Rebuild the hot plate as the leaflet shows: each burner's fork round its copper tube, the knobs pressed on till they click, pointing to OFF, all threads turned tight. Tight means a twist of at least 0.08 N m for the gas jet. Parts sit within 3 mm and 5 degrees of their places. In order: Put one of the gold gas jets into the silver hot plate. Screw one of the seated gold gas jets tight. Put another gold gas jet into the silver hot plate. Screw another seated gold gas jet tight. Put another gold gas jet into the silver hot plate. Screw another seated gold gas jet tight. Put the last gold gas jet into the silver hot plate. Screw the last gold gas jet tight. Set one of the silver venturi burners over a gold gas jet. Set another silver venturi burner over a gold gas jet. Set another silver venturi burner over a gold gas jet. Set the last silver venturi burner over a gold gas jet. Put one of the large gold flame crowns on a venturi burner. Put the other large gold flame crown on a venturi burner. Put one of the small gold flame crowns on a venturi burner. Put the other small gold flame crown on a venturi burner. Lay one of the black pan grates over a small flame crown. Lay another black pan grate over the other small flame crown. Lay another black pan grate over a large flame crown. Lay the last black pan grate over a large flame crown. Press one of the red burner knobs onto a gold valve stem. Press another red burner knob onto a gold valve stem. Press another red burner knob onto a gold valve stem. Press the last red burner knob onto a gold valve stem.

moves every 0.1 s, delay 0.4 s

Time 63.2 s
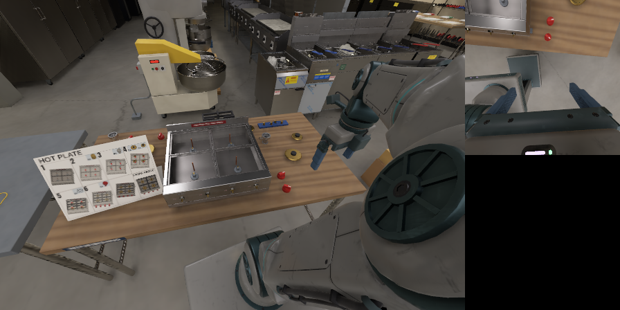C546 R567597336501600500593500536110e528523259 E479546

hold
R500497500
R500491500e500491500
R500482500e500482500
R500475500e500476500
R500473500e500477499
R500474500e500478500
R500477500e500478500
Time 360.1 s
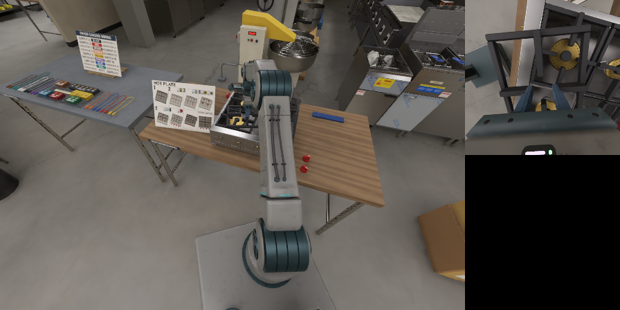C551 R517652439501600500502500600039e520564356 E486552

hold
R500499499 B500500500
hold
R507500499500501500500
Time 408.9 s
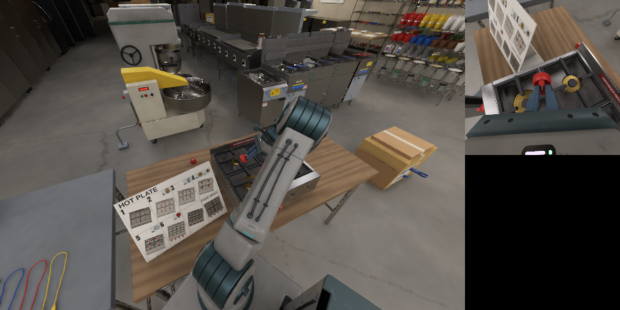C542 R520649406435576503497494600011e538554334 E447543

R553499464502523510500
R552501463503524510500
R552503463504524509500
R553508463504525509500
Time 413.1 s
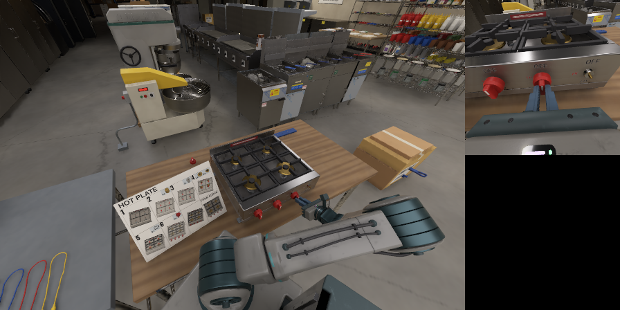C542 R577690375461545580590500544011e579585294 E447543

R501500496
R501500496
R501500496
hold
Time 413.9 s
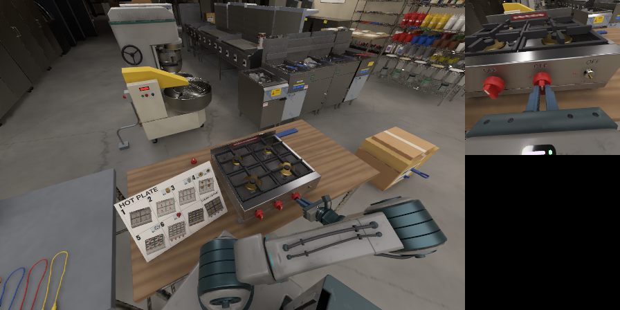C542 R578691373461545580590500544011e579586292 E447543

R499500498
R503500492
R509500482
R513500474
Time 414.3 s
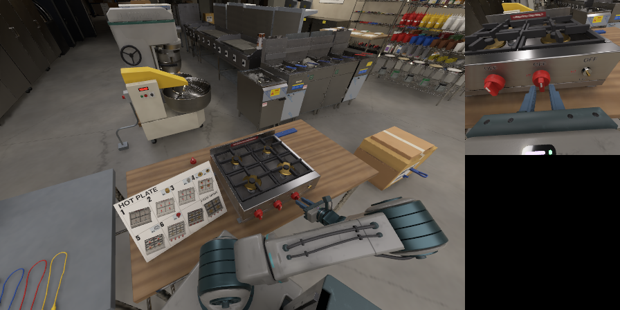C542 R578691372461545580590500544026e579586292 E447543

R512499475500499500500
R507499486
hold
hold
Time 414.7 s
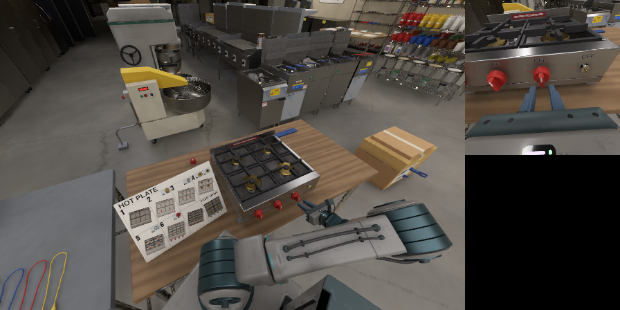C542 R581691366461545580590500544026e579585289 E447543

R500500500
R500496500
R500474500499499501500
R498450500497498501500
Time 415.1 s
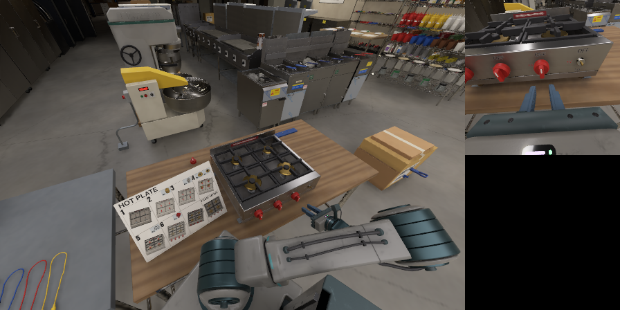C542 R583690363460545580590500545026e579585287 E447543

R491438503494497502500
R481442509491496504500
R468455519488494505500
R455468527485492505500
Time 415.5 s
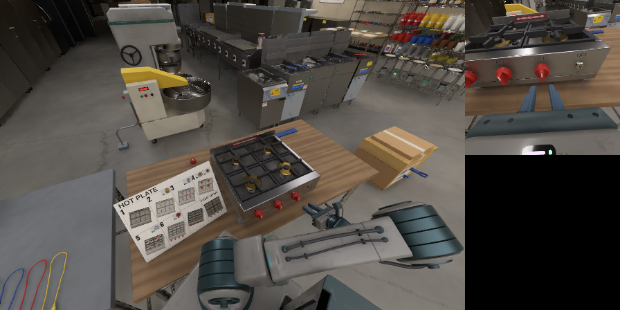C542 R583681363459546579589501545026e576576288 E447543

R446480532483493504500
R444486533483494502500
R444491533483494501500
R445494534483495500500
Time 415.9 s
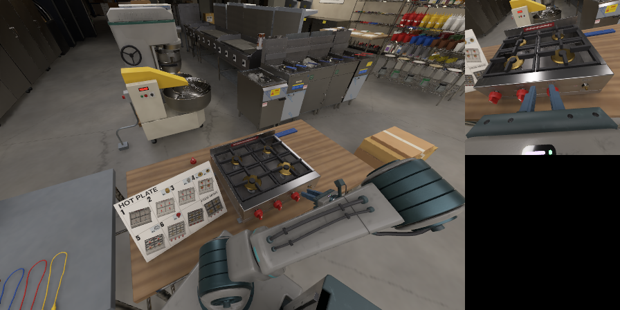C542 R571662369451555568585514550026e562557297 E447543

R445497535484496498500
R444498534485497497500
R445499534486498496500
R446500535487498494500
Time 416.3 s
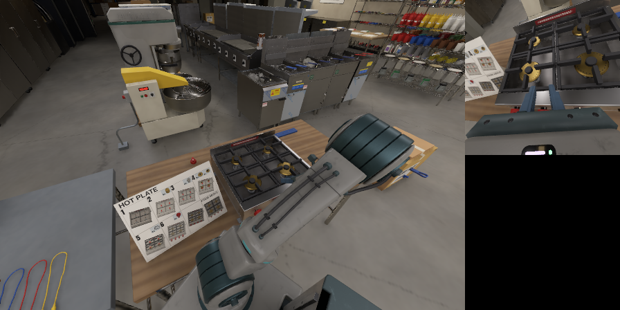C542 R549658383445568549581528552026e548548312 E447543

R446501535488499493500
R445501535489500493500
R446501535491501492500
R447501536492501492500
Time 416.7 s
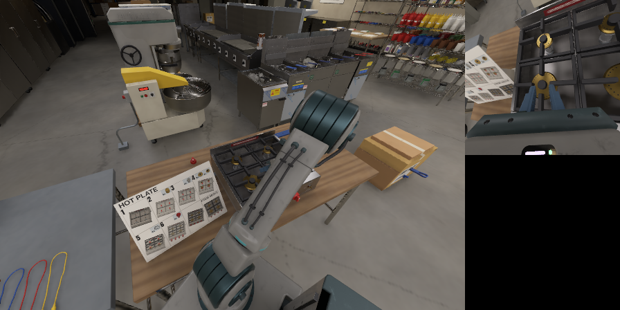C542 R528657397448579532581533548026e533544326 E447543

R447501536494501491500
R447501536495501491500
R446501536497502491500
R447501537498503491500
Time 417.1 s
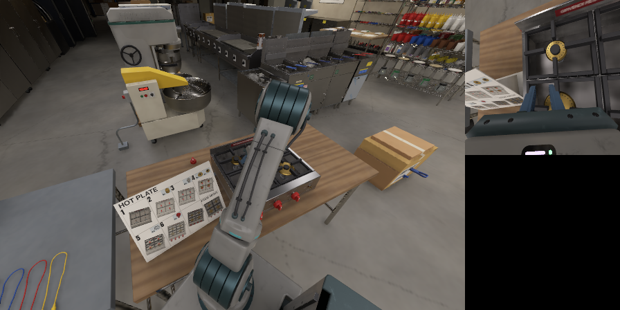C542 R509658410456587522584531544026e521544335 E447543

R447502537500503492500
R447502538501503492500
R447503538503503492500
R446504538504503493497
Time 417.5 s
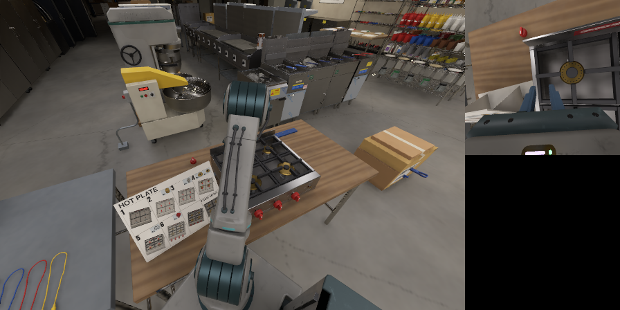C542 R485658427469594517589522540026e498548348 E447543

R447506538505503494500
R447508539506503495500
R447510539508502496500
R448514539509502498500
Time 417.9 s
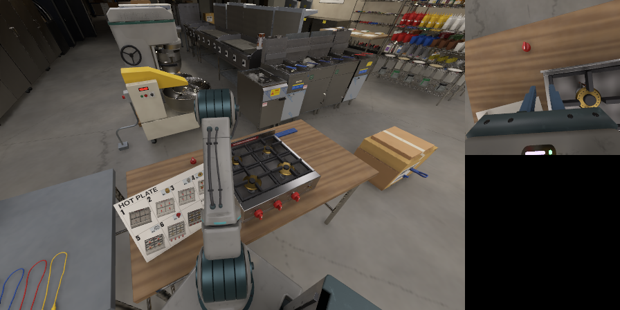C542 R464659442480596521592511537024e480557355 E447543

R451521537509502499500
R456530534509502500500
R470545523508502501500
R486557512506501502500
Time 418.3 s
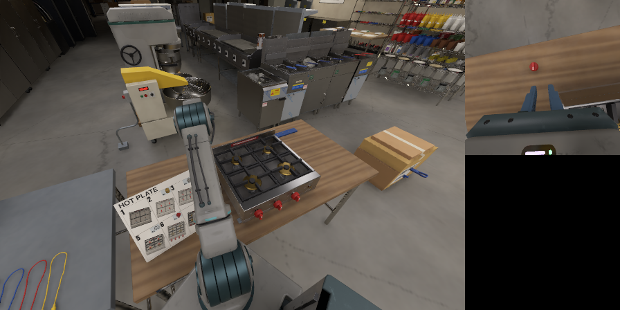C542 R445662456486595528594503535023e468567360 E447543

R499561505
R503554503502501501500
R503534501
hold
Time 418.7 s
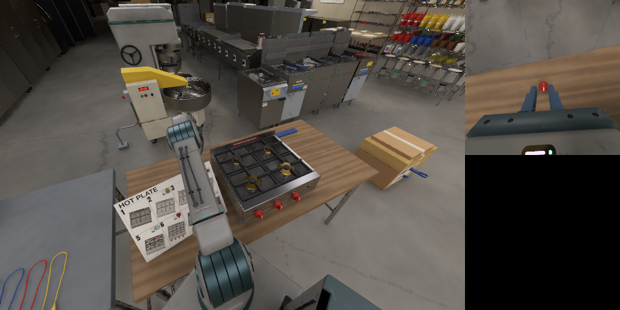C542 R429679468487591539594500533023e456590367 E447543

R501500500
hold
hold
R501510496
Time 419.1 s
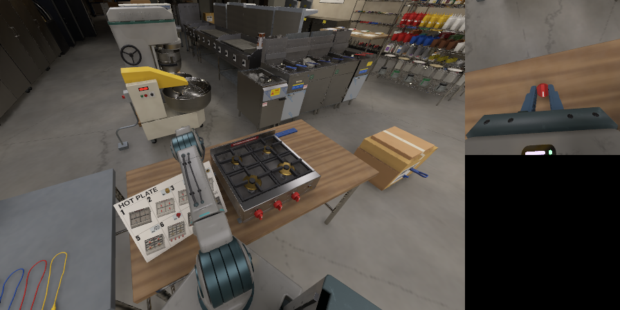C542 R429694469486590541595500532023e456599369 E447543

R501520494
R501527493500501500500
R501525495
R501522497
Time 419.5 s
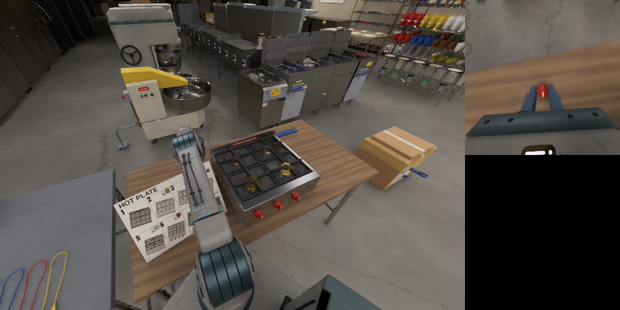C542 R429694469486590541595500532023e456599369 E447543

R500518499
R500514500
R500508500
R500504500
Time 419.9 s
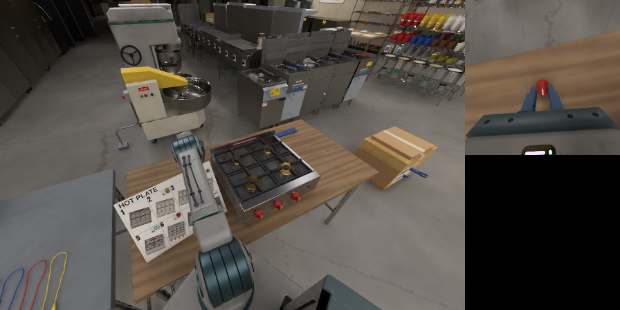C542 R430705466487590541595500531023e455604370 E447543

hold
hold
hold
R500499500500500500477
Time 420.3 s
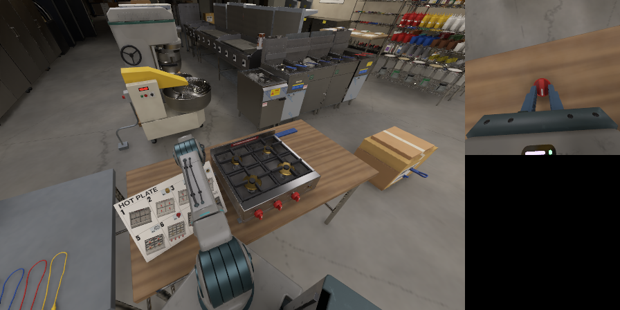C542 R430709466487590541595500531023e455608370 E447543

R500500500
hold
hold
hold
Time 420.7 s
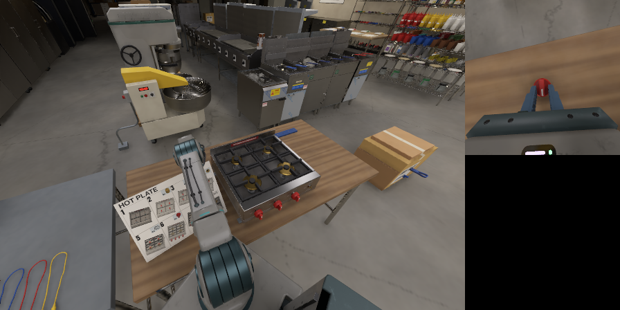C542 R430709466487590541595500531011e455608370 E447543

hold
R500478500500501501500
R500455500500503502500
R500436500501504503500
R501435498500505503500
R503433499500507504500
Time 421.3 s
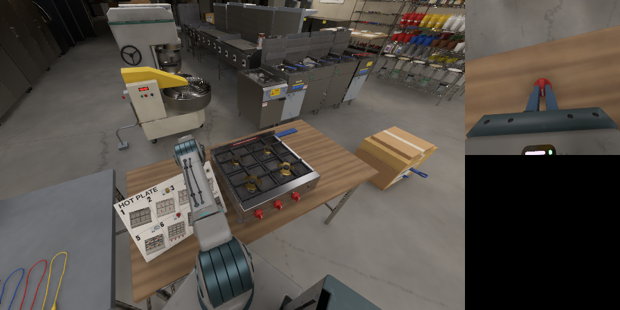C542 R430708466486590541595500531011e456606370 E447543

R508434496500509505500
R521441489500513508500
R535449483500517511500
R547461477500520513500
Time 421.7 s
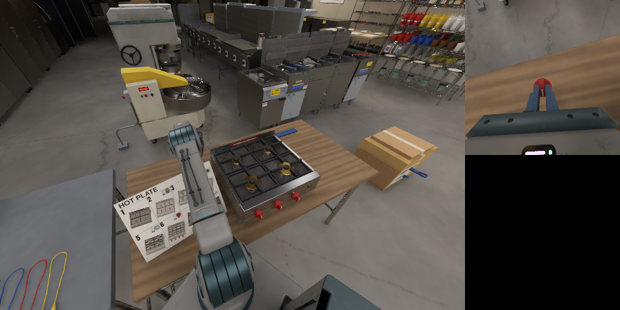C542 R430681466485589543597504524011e456586365 E447543

R552470474500521515500
R556479472499522516500
R558483472499522516500
R559488471499521516500
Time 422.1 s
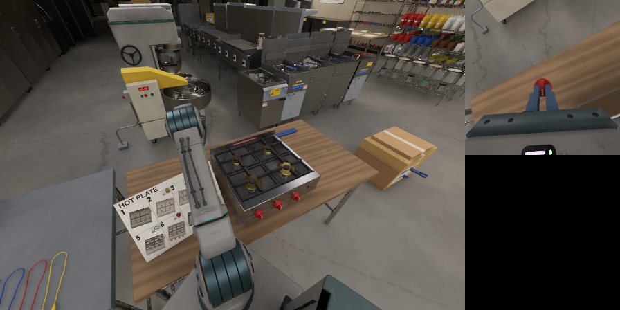C542 R442660460483586548598518502011e464564357 E447543

R559491471499520517500
R559493471499520517500e567483479
R558494472499520517500e565488476
R557496471499519517500e565493474
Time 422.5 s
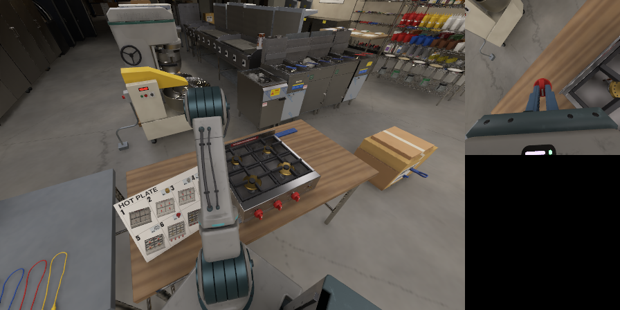C542 R465653448480582553588539473011e485549349 E447543

R559497471498519518500e564497471
R561498471498519519500e561501468
R561499471498519519500e552502467
R560500470498518519500e539500469
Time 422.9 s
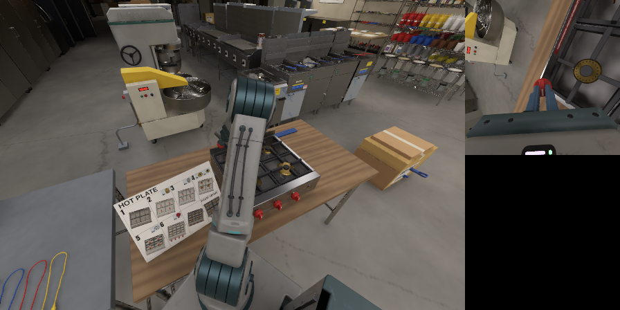C542 R488651436476577559566557451011e511544339 E447543

R560499470498518520500
R560499471498518520500
R561500470497517520500
R560499470497516520500
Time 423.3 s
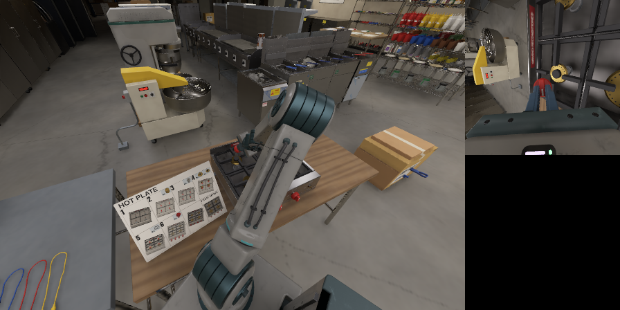C542 R512650424473572563534569436011e532544326 E447543

R560499470497516521500
R560500471497516521500
R560501470496516521500
R560502470496516521500e524513484
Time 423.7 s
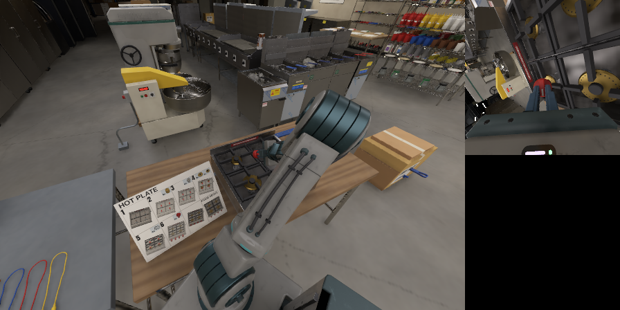C542 R536650411469566568498571430011e540543316 E447543

R560502470496515522500
R560505470496514522500
R559506471496514523500
R558510471496514523500
